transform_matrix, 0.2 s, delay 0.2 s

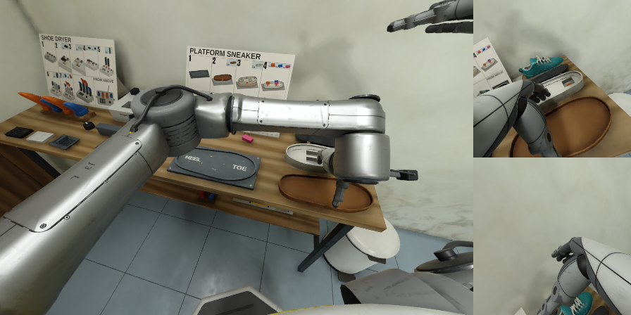R 474 -456 417, 93 22 -30, 24 -97 4, 104, tips 9 -10 133, 25 112 135, 7 113 135, -11 113 131. L 366 -358 64, -6 -16 -98, -92 38 0, 104, tips 8 20 128, 25 -122 129, 6 -122 130, -11 -123 126. Base. Camera 132 -22 486, 67 -15 -73, -23 -97 0
right matrix: 0.282 0.240 0.929 0.474 0.109 -0.970 0.218 -0.456 0.953 0.040 -0.299 0.417; gripper: 0.104; thumb: 0.009 -0.010 0.133; index: 0.025 0.112 0.135; middle: 0.007 0.113 0.135; ring: -0.011 0.113 0.131
left matrix: -0.377 -0.924 -0.063 0.366 -0.910 0.382 -0.161 -0.358 0.173 -0.003 -0.985 0.064; gripper: 0.104; thumb: 0.008 0.020 0.128; index: 0.025 -0.122 0.129; middle: 0.006 -0.122 0.130; ring: -0.011 -0.123 0.126
base: 0.000 0.000 0.000

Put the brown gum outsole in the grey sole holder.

right matrix: 0.281 0.240 0.929 0.474 0.109 -0.970 0.218 -0.456 0.953 0.040 -0.299 0.417
left matrix: -0.369 -0.927 -0.063 0.364 -0.913 0.374 -0.162 -0.357 0.174 -0.003 -0.985 0.047; thumb: 0.008 0.010 0.131; index: 0.025 -0.118 0.131; middle: 0.006 -0.120 0.131; ring: -0.011 -0.121 0.127
